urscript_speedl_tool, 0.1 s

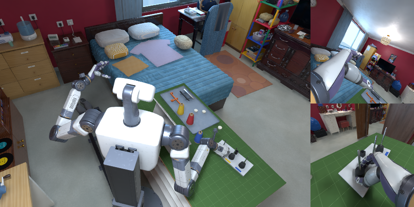R 528 1239 786, 31 81 50, 86 -2 -50, 31, tips 16 21 125, 24 66 126, 6 67 125, -10 43 56, -22 42 51. L -297 812 1118, 95 16 28, 19 42 -89, 96, tips 15 12 123, 21 -106 124, 4 -106 125, -13 -107 122, -28 -104 102. Base. Camera 1276, 2 71 70, 100 -3 0

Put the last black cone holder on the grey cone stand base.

speedl(in_tool([0.006, 0.000, -0.010, 0.00, 0.00, 0.00]), a=5) # right
rq_move(206) # right
set_thumb([0.005, -0.110, 0.020]) # right
set_index([0.005, 0.051, 0.015]) # right
set_middle([0.004, 0.066, 0.020]) # right
set_ring([0.000, 0.000, 0.000]) # right
set_little([0.000, 0.000, 0.000]) # right
speedl(in_tool([0.000, 0.000, 0.000, 0.00, 0.00, 0.00]), a=5) # left
rq_move(0) # left
set_thumb([0.000, 0.000, 0.000]) # left
set_index([0.000, 0.000, 0.000]) # left
set_middle([0.000, 0.000, 0.000]) # left
set_ring([0.000, 0.000, 0.000]) # left
set_little([0.000, 0.000, 0.000]) # left
set_base([0.000, 0.000, 0.00])
